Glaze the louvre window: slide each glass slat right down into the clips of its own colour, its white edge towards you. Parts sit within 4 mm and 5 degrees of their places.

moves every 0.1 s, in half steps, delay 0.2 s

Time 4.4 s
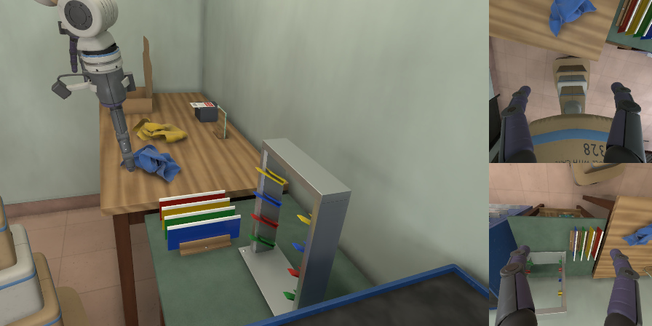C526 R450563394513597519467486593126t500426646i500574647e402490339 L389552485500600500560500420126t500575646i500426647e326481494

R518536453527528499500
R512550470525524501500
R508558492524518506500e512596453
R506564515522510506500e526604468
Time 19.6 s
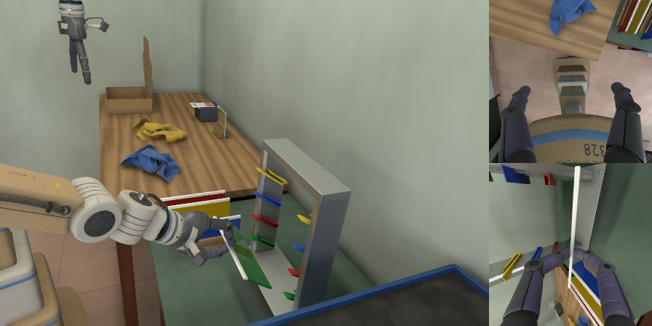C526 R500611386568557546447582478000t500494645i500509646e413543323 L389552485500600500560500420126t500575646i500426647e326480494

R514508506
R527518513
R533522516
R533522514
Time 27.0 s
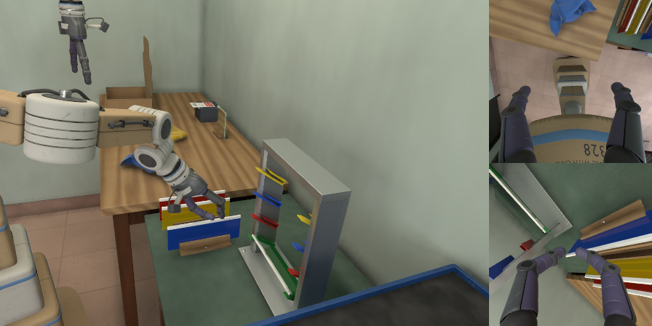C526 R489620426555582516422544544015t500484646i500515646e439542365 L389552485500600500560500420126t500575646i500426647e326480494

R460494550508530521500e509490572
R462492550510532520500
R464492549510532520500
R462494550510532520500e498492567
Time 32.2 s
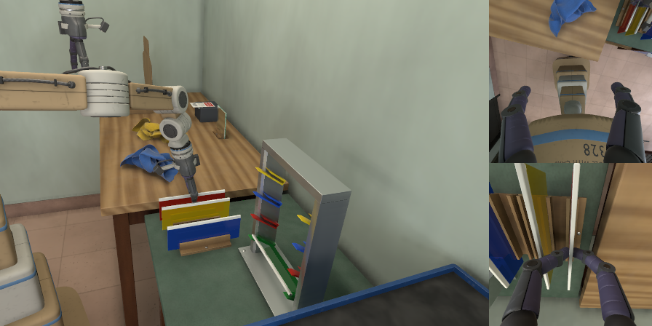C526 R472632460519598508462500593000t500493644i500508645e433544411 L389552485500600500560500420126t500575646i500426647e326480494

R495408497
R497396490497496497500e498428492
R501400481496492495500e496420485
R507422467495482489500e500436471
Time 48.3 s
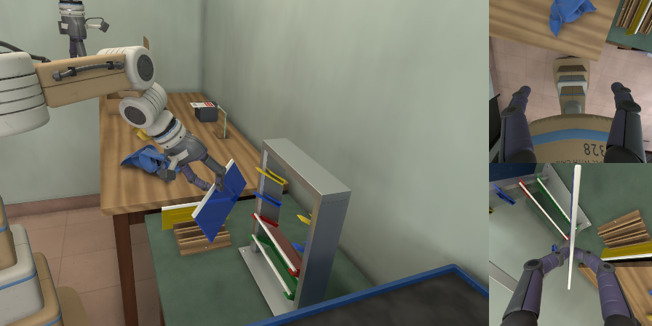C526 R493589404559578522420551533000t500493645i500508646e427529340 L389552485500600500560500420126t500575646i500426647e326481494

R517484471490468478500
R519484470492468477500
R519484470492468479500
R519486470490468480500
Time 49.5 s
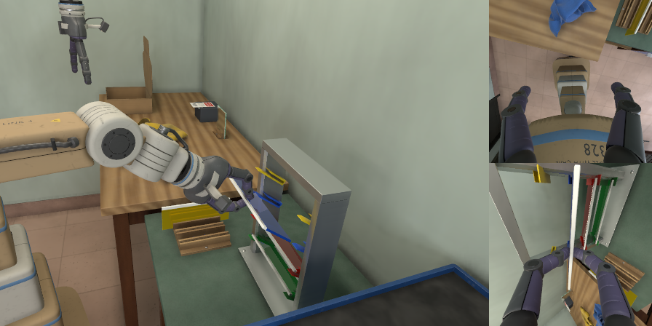C526 R509585390565558549445580477000t500494645i500508646e417540326 L389552485500600500560500420126t500575646i500426647e326481494

hold
hold
hold
hold
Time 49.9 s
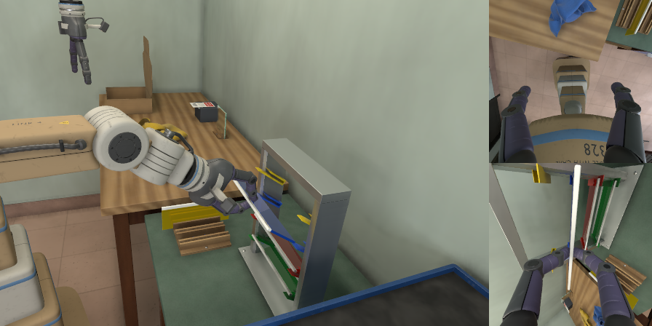C526 R510586390565558548445580478000t500494645i500508646e417540326 L389552485500600500560500420126t500575646i500426647e326480494

hold
R503498503500498500500
R510504506
R515508508
R514508506
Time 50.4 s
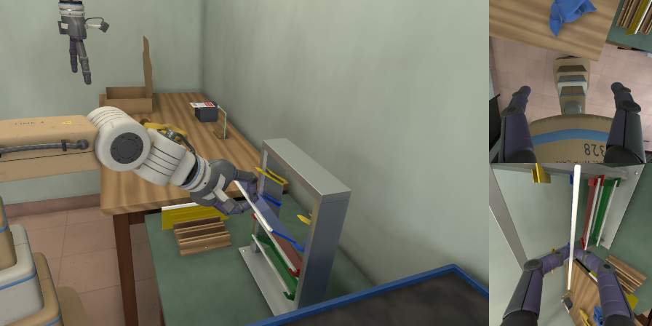C526 R511587391565558549445580477000t500494645i500508646e418539328 L389552485500600500560500420126t500575646i500426647e326480494

R514508506
R515510508
R515510508
R517510508
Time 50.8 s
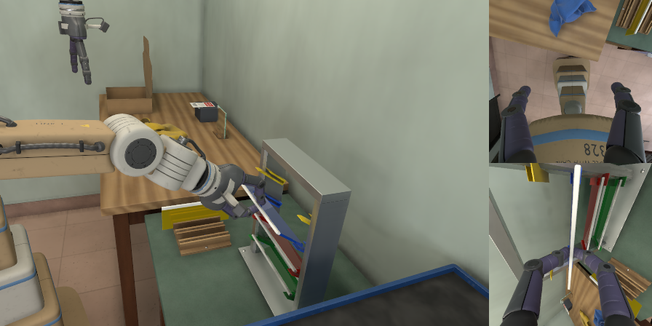C526 R515590392564559549445580477000t500494645i500508646e420538330 L389552485500600500560500420126t500575646i500426647e326480494

R521514509501500496500
R528526513501500496500
R536532517501500498500
R540532516501500498500
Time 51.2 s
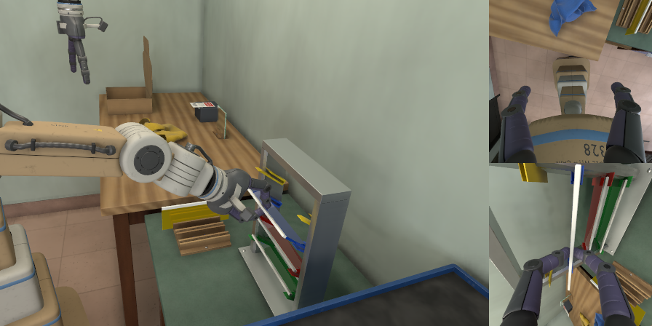C526 R519593394565557550446581477000t500494645i500508645e425538335 L388552484500600500560500420126t500575646i500426647e326481494

R533526516
R527520513
R522516511
R517512510
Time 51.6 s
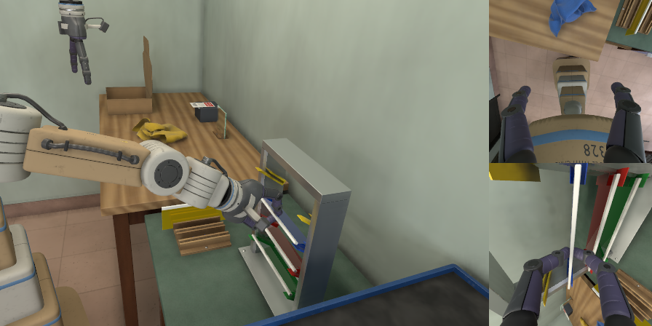C526 R526598396565556550447582478000t500494645i500508645e430539342 L389552485500600500560500420126t500575646i500426647e326481494

hold
hold
hold
hold
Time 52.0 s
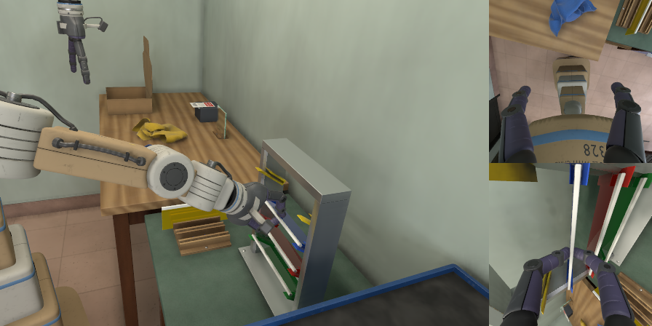C526 R527599397566556550447582478000t500494644i500508645e431540344 L388552484500600500560500420126t500575646i500426647e326481494

R503500503
R496496501
R494492502
R492490500
R492490500
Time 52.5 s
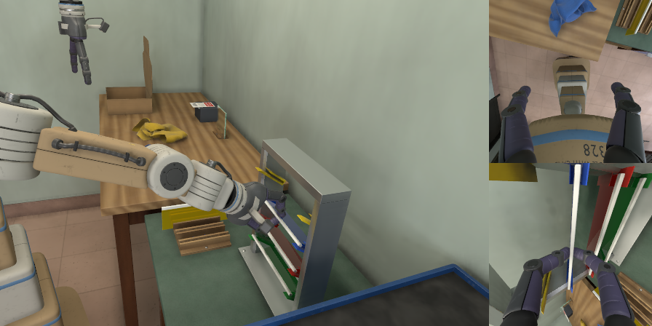C526 R527599397566557550447582478000t500494644i500508645e430539343 L389552485499600500560500420126t500575646i500426647e326481494

hold
hold
hold
Rt500521488i500469481
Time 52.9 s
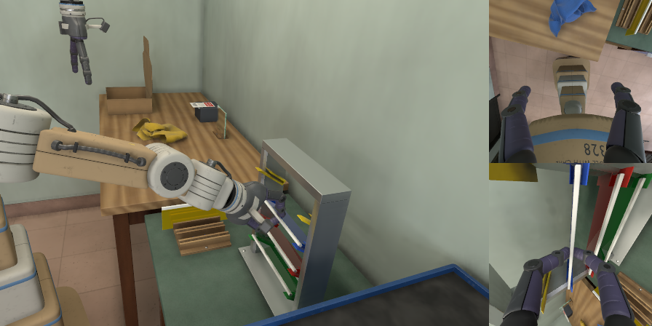C526 R526599397566557550447582478000t500494645i500508646e430539342 L389552485500600500560500420126t500575646i500426647e326480494

Rt500507497i500488495
Rt500499500i500501500
Rt500497500i500503500
Rt500495499i500504499
Rt500493500i500504499
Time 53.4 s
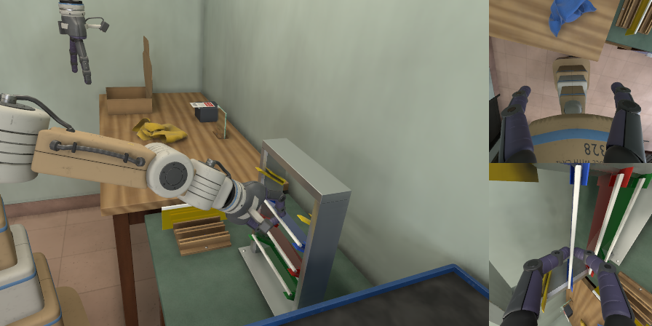C526 R526599397566556550447582478002t500492645i500511647e429539342 L389552485500600500560500420126t500575646i500426647e325480494

Rt500494501i500504500
Ri500502500
Ri500501501
hold
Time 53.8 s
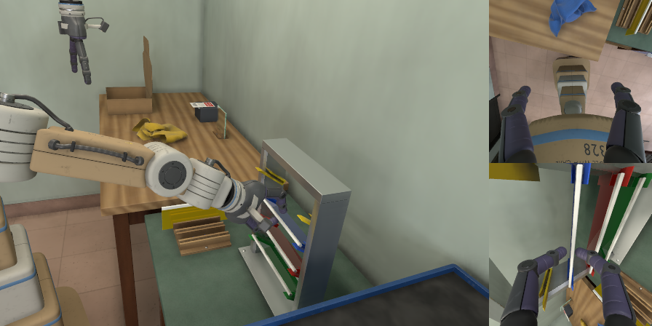C526 R526598397566556550447582478014t500485646i500516646e429539342 L389552485500600500560500420126t500575646i500426647e326480494

Rt500499500
hold
R494494500
R482484495
R466474491500502500500
R446468492501508504500
R432468500505514509500
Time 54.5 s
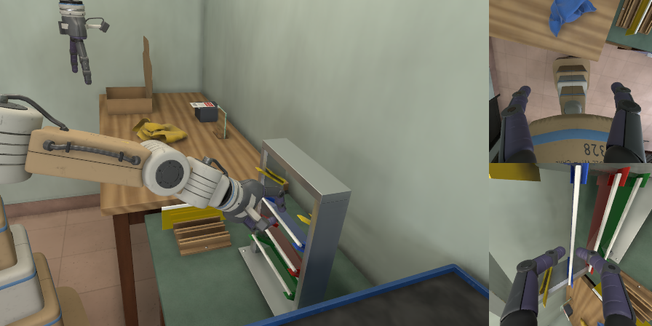C526 R524597396566556550447582478015t500484646i500516647e429539340 L389552485500600500560500420126t500575646i500426647e326480494

R436482517506522515500
R449502533508528521500
R458514543508530523500
R462516544510530520500
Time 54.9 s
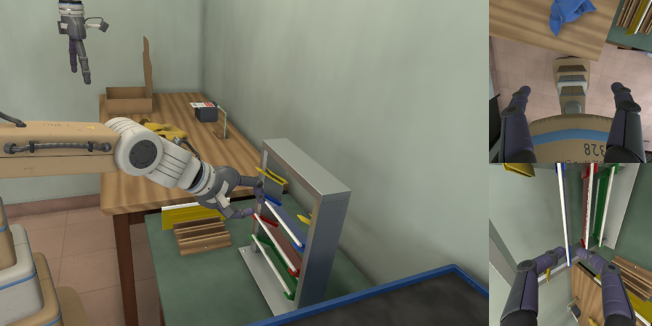C526 R511593398567561542436577491015t500484646i500516647e423538332 L389552485500600500560500420126t500575646i500426647e326481494

R462516544510530520500
R462516544510530520500e534480547
R462516544508530523500e534472555
R464514543508530523500e535478561
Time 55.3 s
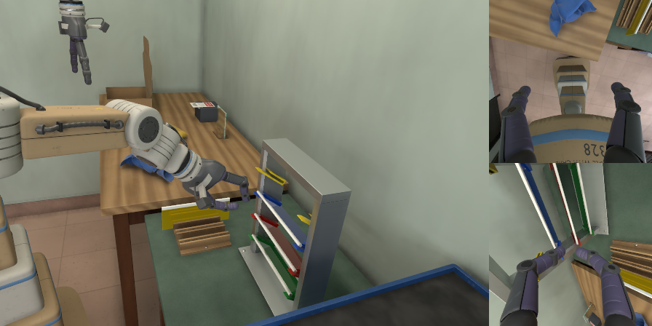C526 R503598407566569531426566511015t500484646i500516647e428535340 L389552485500600500560500420126t500575646i500426647e326481494

R464516543508532521500
R464518543510532520500
R464516543510532520500
R464516543508532523500
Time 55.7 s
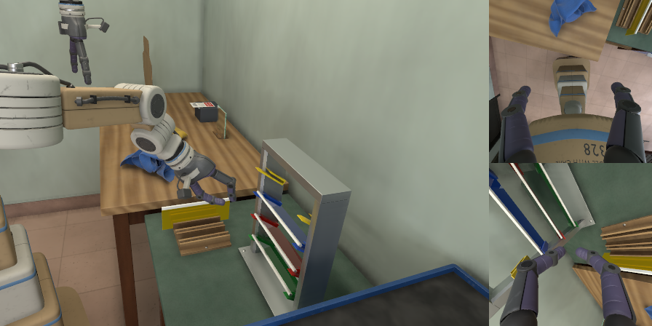C526 R496602415561576523422554530015t500484646i500516647e433532349 L389552485500600500560500420126t500575646i500426647e326481494

R464514543508532523500
R464516543510532522500
R464516541510532520500
R464516541510532520500
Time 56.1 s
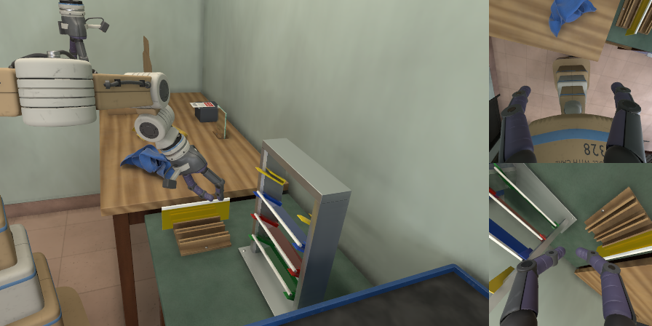C526 R488607425552585514424537554015t500484646i500516647e438530366 L389552485500600500560500420126t500575646i500426647e326481494

R464516541508530521500
R464516541508530521500
R466516541510530520500e503506555
R466518543510532522500e500508554
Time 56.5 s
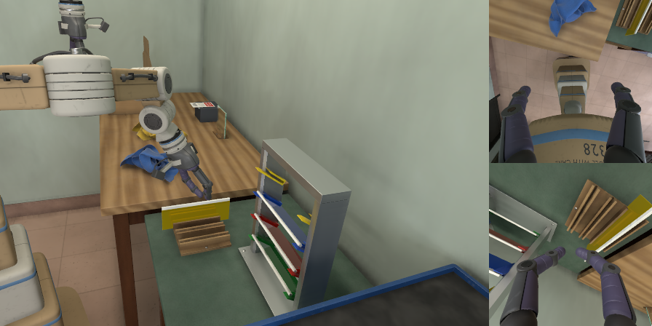C526 R481611433541591509435523572015t500484646i500516647e440531379 L389552485500600500560500420126t500575646i500426647e326481494

R466518541510530520500e499512550
R465516539510530520500e498512544
R468514536509528518500
R473512530506522515500
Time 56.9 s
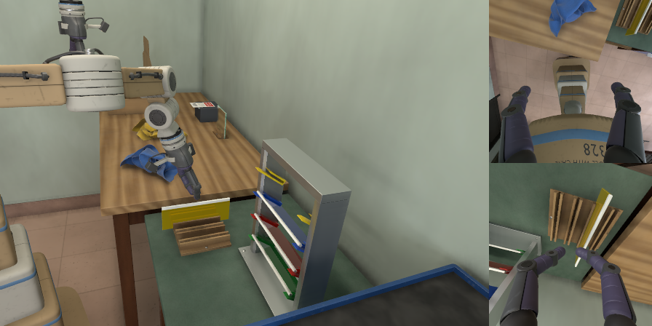C526 R473616442528596507451508587015t500484646i500516647e439533389 L389552485500600500560500420126t500575646i500426647e326480494

R479508522505516511500
R485502514504510507500
hold
hold
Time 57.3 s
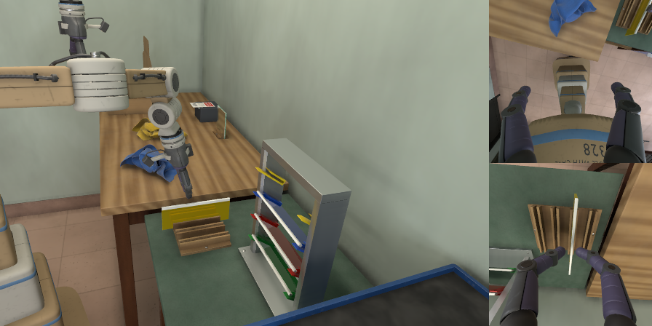C526 R469618447520598508462500593015t500484646i500516647e439535394 L389552485500600500560500420126t500575646i500426647e326480494

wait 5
R498498499
hold
hold
hold
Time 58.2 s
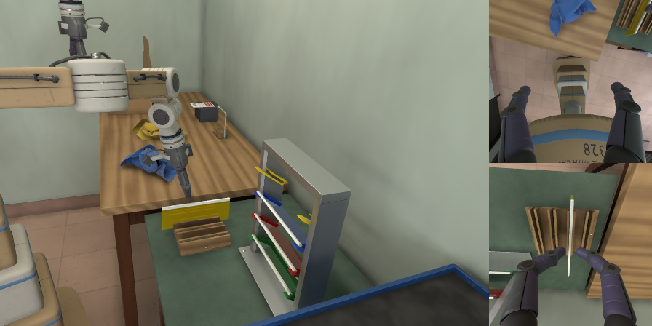C526 R469619447520598508462500593015t500484646i500516647e439535394 L389552485500600500560500420126t500575646i500426647e326480494

R505508503
R512520505
R517530508500502500500
R521536509
R519536507
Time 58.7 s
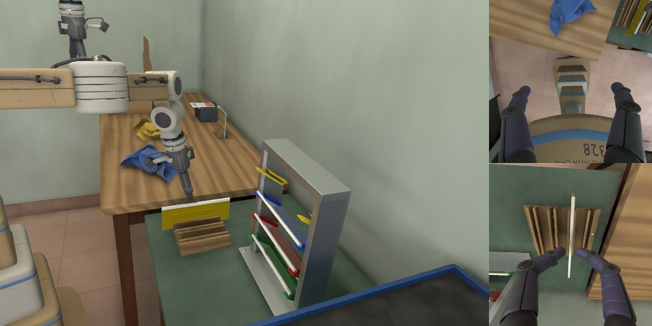C526 R471622448519598508463500593015t500484646i500516647e438538396 L389552485500600500560500420126t500575646i500426647e326480494

R514532506t500504500i500495500
R510522506
R505516503t500504500i500494500
Rt500504500i500494500
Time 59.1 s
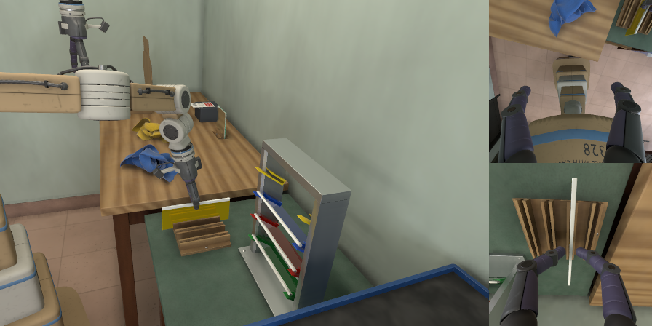C526 R475630449519598507463500593012t500486646i500514647e437542401 L389552485500600500560500420126t500575646i500426647e326480494

Rt500504500i500494500
Rt500504500i500494499
Rt500505498i500491496
Rt500516492i500476486
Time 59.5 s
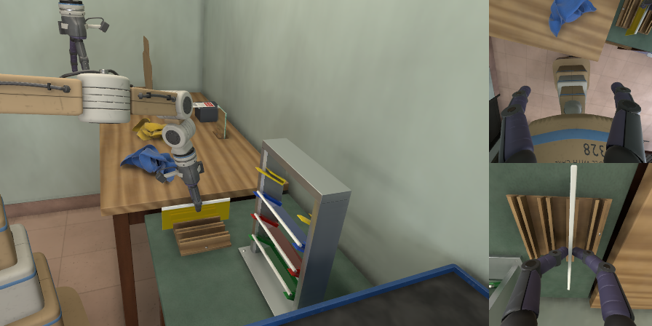C526 R476632450519598508463500593003t500490646i500509647e437543401 L389552485500600500560500420126t500575646i500426647e326480494

Rt500525484i500463473
Rt500528482i500460470
Ri500460470
hold
hold
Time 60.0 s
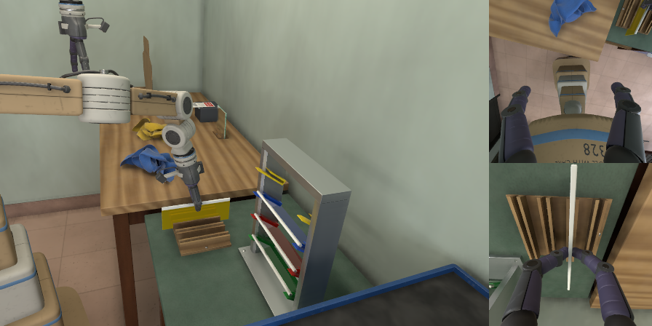C526 R476632450519598508463500593000t500492645i500507646e437543401 L389552485500600500560500420126t500575646i500426647e326480494

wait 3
R496478499
R496456499
R496428499
R496408499
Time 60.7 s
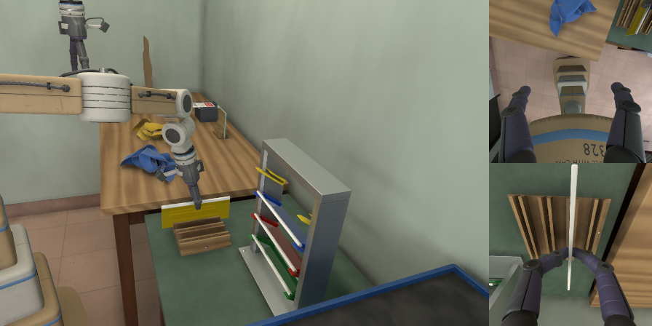C526 R476628450520598508463500593000t500492645i500507646e437541400 L389552485500600500560500420126t500575646i500426647e326480494

R496396495498496499500e496436499
R499394488496490495500e494430493
R503408474495482489500
R508430461492476486500
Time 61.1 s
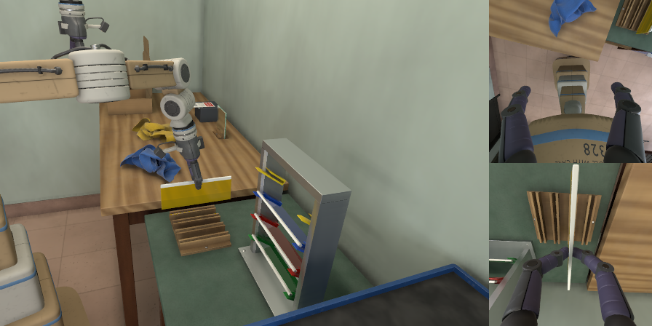C526 R476610449521598508461501592000t500492645i500507646e438532398 L389552485500600500560500420126t500575646i500426647e326480494

R510448454491472482500
R510460454490470480500
R511466456490470480500
R510466454490470480500
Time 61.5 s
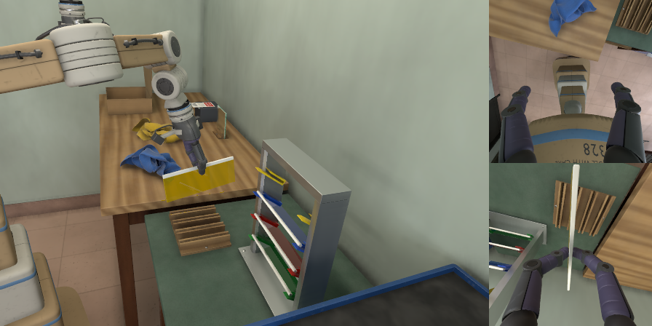C526 R479597440531595507446511583000t500492645i500507646e437522389 L389552485500600500560500420126t500575646i500426647e326480494

R510466452491470482500
R510466452493470481500
R510468454492470479500
R510468454490470480500
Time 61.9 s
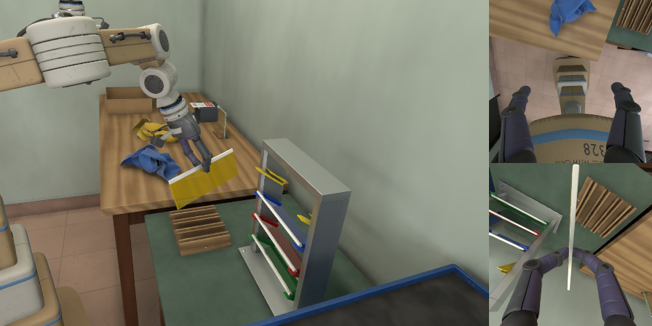C526 R483590430542590510431525568000t500492645i500507646e437519376 L389552485500600500560500420126t500575646i500426647e326480494

R512466453490470480500
R513466455490470480500
R513470455490470480500
R514470455490470480500
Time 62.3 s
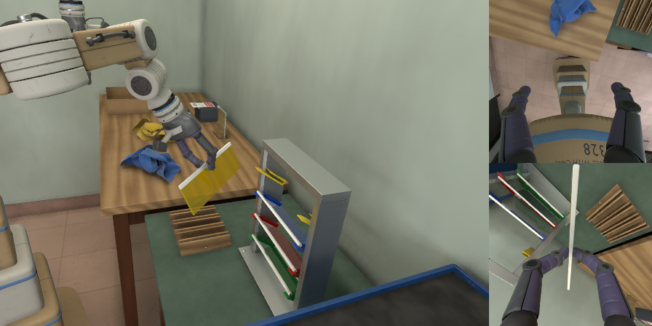C526 R487583419554583516422542546000t500492645i500507646e434520358 L389552485500600500560500420126t500575646i500426647e326480494

R516470454492470479500
R519472455493470481500
R519472455491470482500
R521472457490470480500
